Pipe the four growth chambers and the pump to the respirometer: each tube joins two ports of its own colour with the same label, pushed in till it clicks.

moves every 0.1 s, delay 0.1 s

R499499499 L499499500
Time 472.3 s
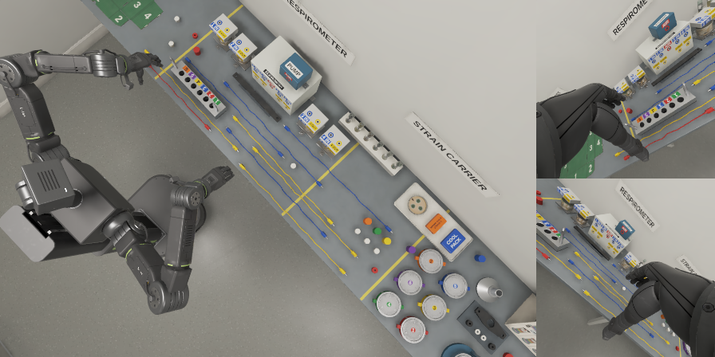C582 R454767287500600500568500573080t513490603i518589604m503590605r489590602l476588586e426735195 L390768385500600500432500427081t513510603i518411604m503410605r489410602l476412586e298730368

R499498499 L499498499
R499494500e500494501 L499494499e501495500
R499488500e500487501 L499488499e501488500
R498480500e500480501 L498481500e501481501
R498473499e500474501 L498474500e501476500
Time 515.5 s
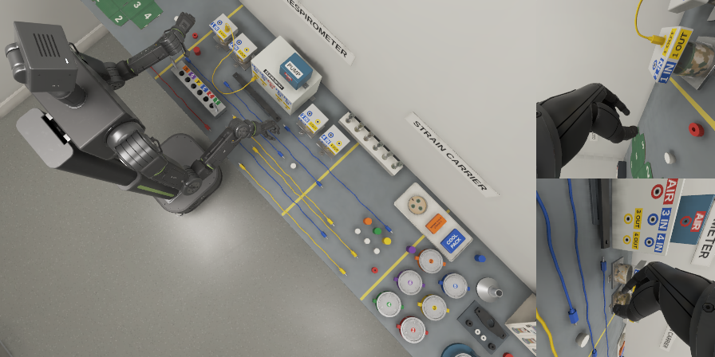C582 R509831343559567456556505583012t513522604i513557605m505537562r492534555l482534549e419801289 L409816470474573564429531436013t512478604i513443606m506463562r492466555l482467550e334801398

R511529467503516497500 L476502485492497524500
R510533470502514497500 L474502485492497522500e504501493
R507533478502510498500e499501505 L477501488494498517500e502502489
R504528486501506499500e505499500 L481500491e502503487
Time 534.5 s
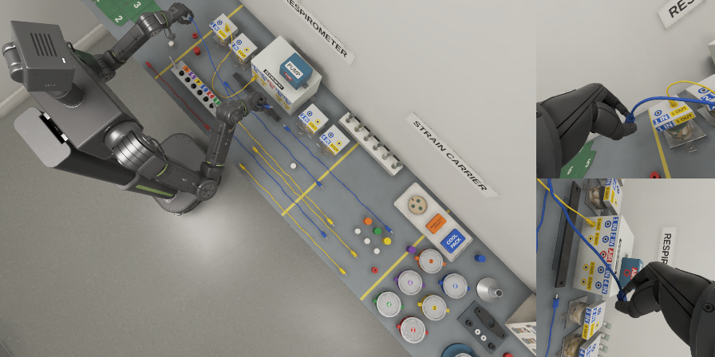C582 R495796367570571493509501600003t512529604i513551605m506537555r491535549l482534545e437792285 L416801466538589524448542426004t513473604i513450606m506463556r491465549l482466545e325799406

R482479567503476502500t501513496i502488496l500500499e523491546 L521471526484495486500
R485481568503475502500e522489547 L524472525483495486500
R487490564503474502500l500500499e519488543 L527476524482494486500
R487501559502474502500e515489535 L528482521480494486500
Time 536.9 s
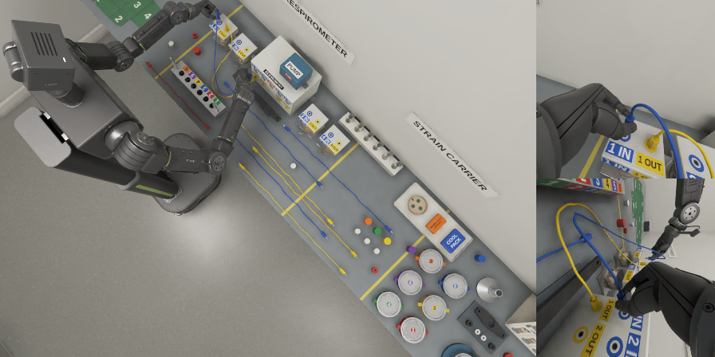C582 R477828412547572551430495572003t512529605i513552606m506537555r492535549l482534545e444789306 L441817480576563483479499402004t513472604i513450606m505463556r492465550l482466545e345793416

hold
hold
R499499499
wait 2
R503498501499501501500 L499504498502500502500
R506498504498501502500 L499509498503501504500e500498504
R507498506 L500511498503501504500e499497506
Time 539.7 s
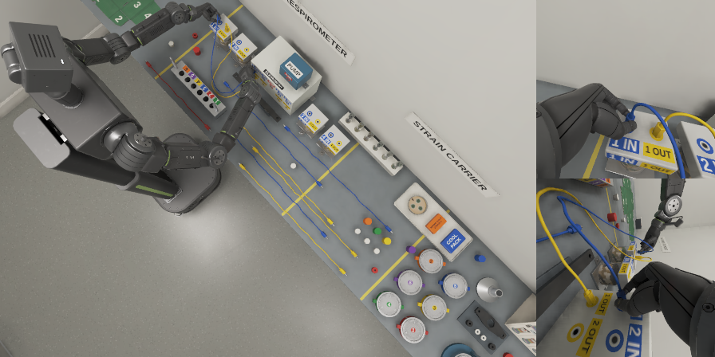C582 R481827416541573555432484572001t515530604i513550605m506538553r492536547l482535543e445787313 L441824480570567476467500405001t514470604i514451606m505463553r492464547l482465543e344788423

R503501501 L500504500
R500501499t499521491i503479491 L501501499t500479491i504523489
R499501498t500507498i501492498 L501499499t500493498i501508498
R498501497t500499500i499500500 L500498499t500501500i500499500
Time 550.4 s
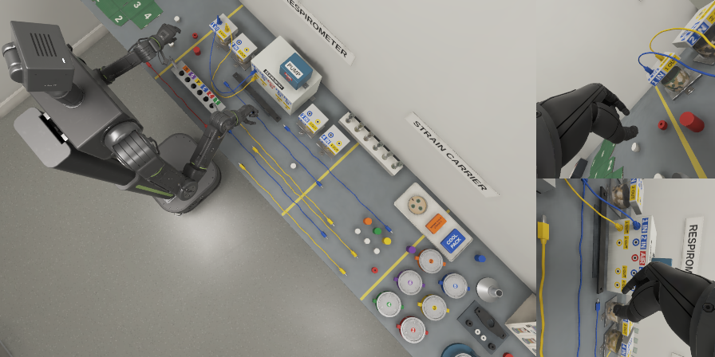C582 R485820360562576481525504597012t512521604i512557605m505536563r492534556l482533550e415800284 L396821458514586550439547436012t513478604i513443605m505464562r491466555l482467550e308801388

hold
hold
L500500500
hold
hold
L499500499
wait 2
B500498500
B500494500
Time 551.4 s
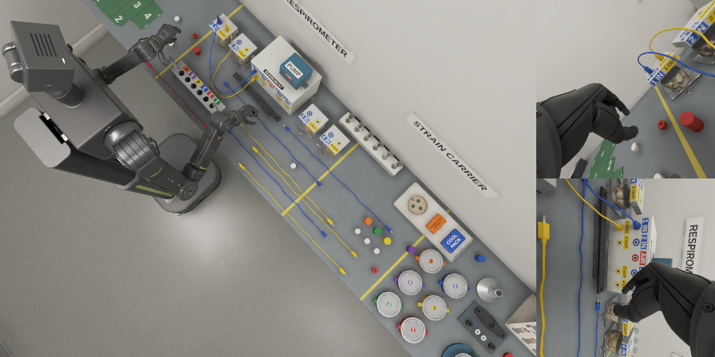C582 R485820360562576481525504597012t512521604i512557605m505536563r492534556l482533550e415800284 L396821458514586550439547436012t513478604i513443605m505464562r491466555l482467550e308801388

B500488500
B500481500
B500474500
R501500497 B501467500
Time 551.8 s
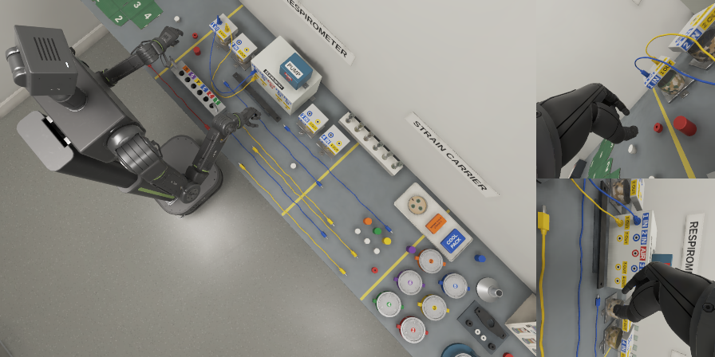C582 R489820356562576481525504597012t512521604i512557605m505536563r492534556l482533550e418800281 L400821454514586550439547436012t513478604i513443605m505464562r491466555l482467550e311801385

B501461500
B501456499
B500452499
B500447500
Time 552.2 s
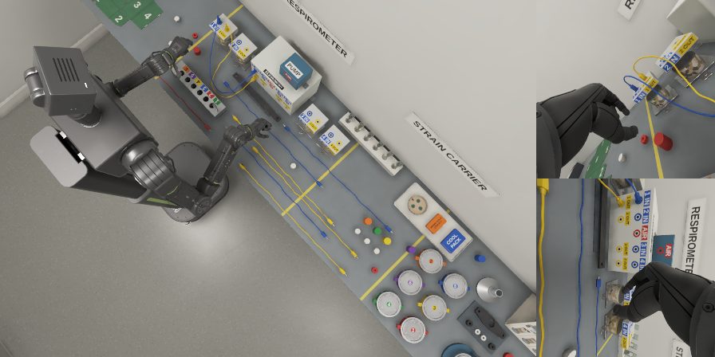C582 R501820343562576481525504597012t512521604i512557605m505536563r492534556l482533550e429800269 L412821441514586550439547436012t513478604i513443605m505464562r491466555l482467550e322801374

B501442500
B501438500
B501435499
B501433499
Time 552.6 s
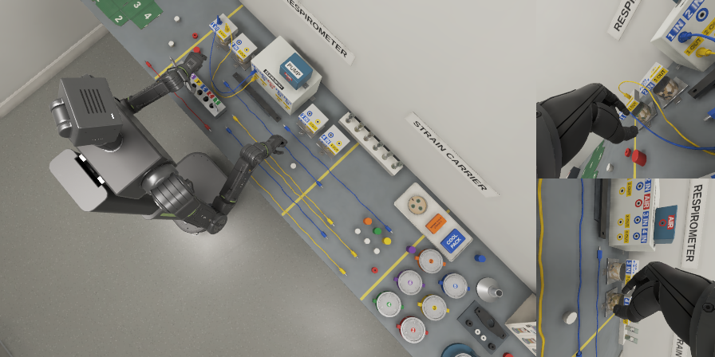C582 R518820325562576481525504597012t512521604i512557605m505536563r492534556l482533550e445800252 L429821423514586550439547436012t513478604i513443605m505464562r491466555l482467550e338801356

B501431499
B501430500
B501429500
B501429500
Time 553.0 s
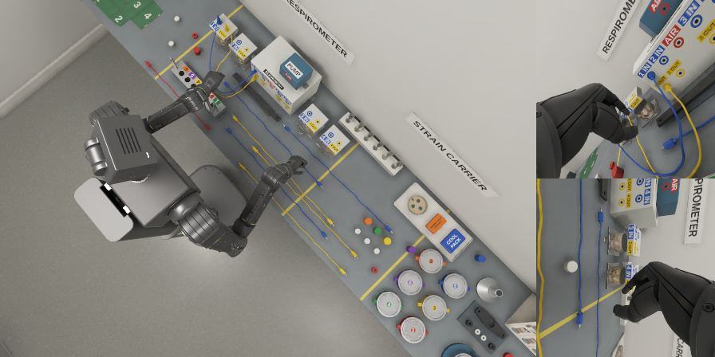C582 R538820303562576481525504597012t512521604i512557605m505536563r492534556l482533550e465800230 L449821402514586550439547436012t513478604i513443605m505464562r491466555l482467550e358801335

B501429499
B501431499
B501433499
B501436500
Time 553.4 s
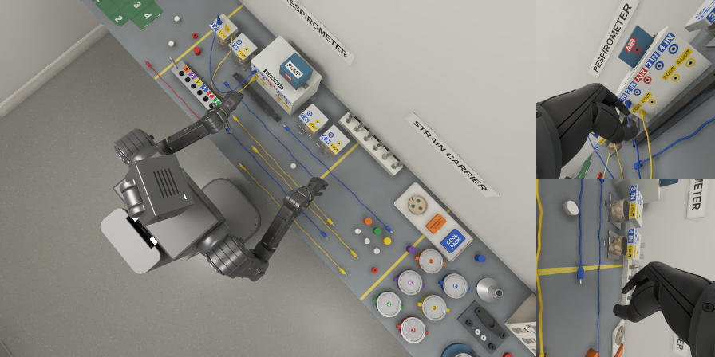C582 R559820281562576481525504597012t512521604i512557605m505536563r492534556l482533550e485800208 L470821380514586550439547437012t513478604i513443605m505464562r491466555l482467550e379801313

B501439500
B500443500
B500447499
B501452500
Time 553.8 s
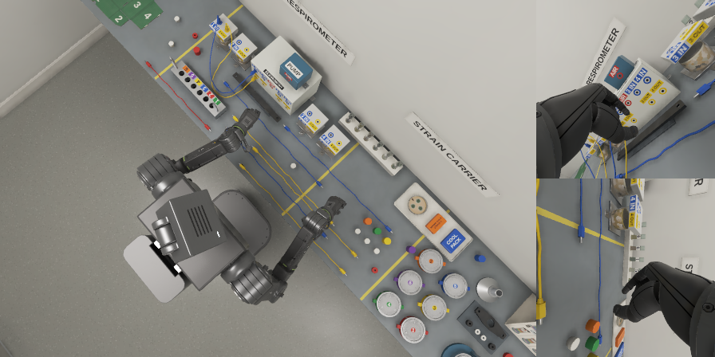C582 R576820262562576481525504597012t512521604i512557605m505536563r492534556l482533550e503800189 L487821361514586550439547437012t513478604i513443605m505464562r491466555l482467550e396801294

B501457500
B500462500
B500468499
B501475500
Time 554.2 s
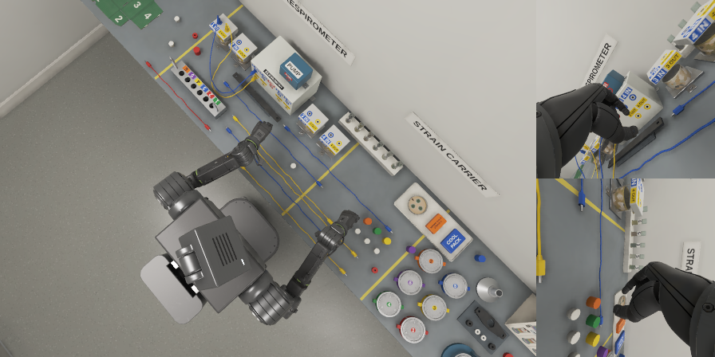C582 R588820249562576481526504597012t512521604i512557605m505536563r492534556l482533550e516800176 L499821348514586550439547437012t513478604i513443605m505464562r491466555l482467550e409801280

B501482500
B500488500
hold
hold
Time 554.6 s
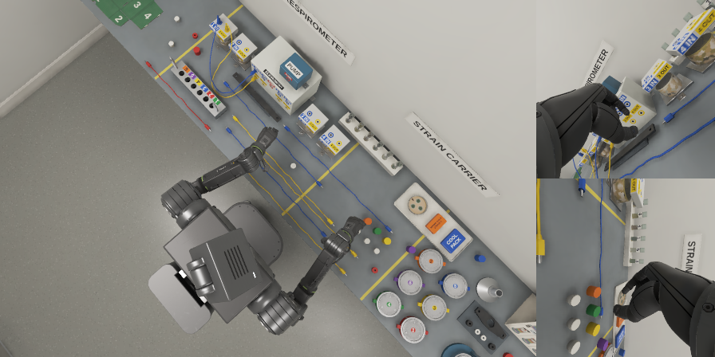C582 R593820244562576481526504597012t512521604i512557605m505536563r492534556l482533550e521800169 L504821343514586550438547437012t513478604i513443605m505464562r491466555l482467550e415801274

hold
hold
hold
hold
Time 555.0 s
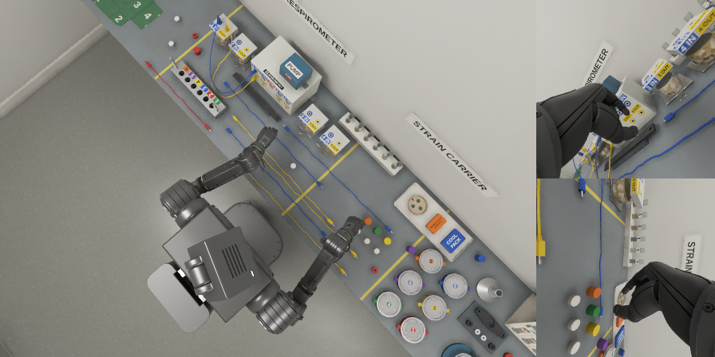C582 R592820244562576481526504597012t512521604i512557605m505536563r492534556l482533550e521800169 L504821343514586550439547437012t513478604i513443605m505464562r491466555l482467550e415801274

R499498494499503499500 L496503496501499503500
R498496490499507499500 L491507492503498508500
R498497482497513498500 L485513487505497514500
R498500475497518497500 L481518483506496519500
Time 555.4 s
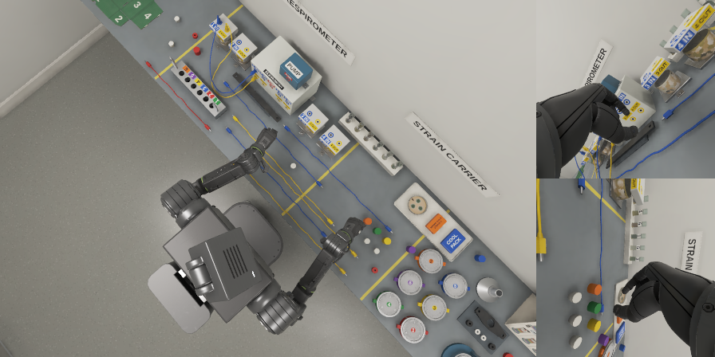C582 R592819242562576478529504595012t512521604i512557605m505536563r492534556l482533550e521800169 L502822342510585551437545437012t513478604i513443605m505464562r491466555l482467550e415801273

R500508470496521496500 L479523482506496523500
R502515468497521495500 L478525482505495525500
R504523468497521494500e483501497 L480525485504496525500e503501493
R505530468498520494500e487500493 L481524487503496526500e504501501
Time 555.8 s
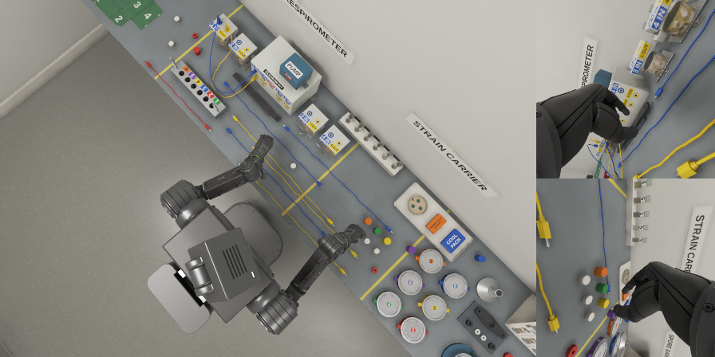C582 R592822233558572463549506587012t512521604i512557605m505536563r492534556l482533550e514802171 L495829337488582556431533436012t513478604i513443605m505464562r491466555l482467550e415801268

R507534467499518494500 L483523490501496526500e505501509
R508538467500517494500e490499493 L485522492500496526500e510502509
R508543469501515495500e495498492 L487525493499496525500e514503506
R507547471501513496500e497499495 L488529494499496522500
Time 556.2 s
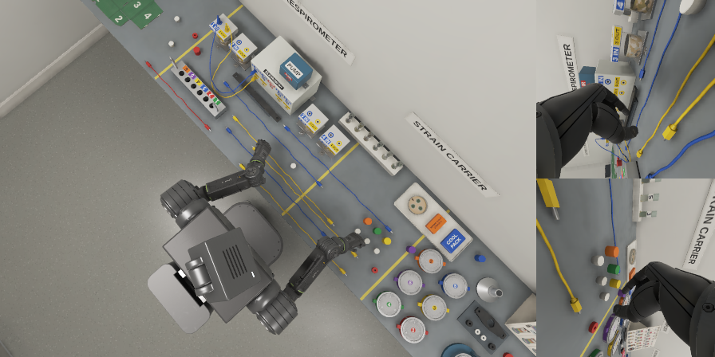C582 R595832223554568451566503575012t512521604i512557605m505536563r492534556l482533550e510802169 L490837334464574556427514434012t513478604i513443605m505464562r491466555l482467550e417802269

R505543478501509497500 L492529496499497516500
R503534486 L495525497499498510500
R501521494 L497517499
hold
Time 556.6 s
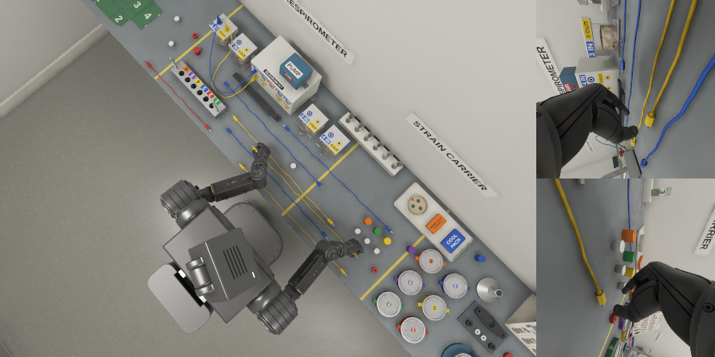C582 R597845216551567446573500569012t512521604i512557605m505536563r492534556l482533550e509801168 L487845333449567554427501431012t513478604i513443605m505464562r491466555l482467550e421803269

R499504499
hold
hold
hold
R498505499 L499505499
